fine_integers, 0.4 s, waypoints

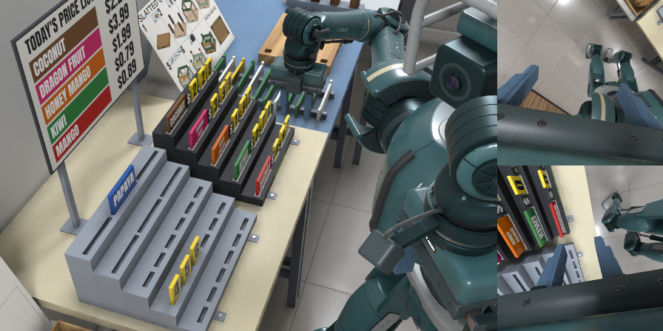R 185 -387 259, -1 0 -100, -86 51 1, 40. L 268 318 543, 0 0 -100, 0 -100 0, 110. Base. Camera 516 598 1025, -17 -73 -67, -98 21 1
18462,-38674,25927,15450,-27251,-10,3984,26849,31820,54306,31413,-1,20,11000,0,0,0

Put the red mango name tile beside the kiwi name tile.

done
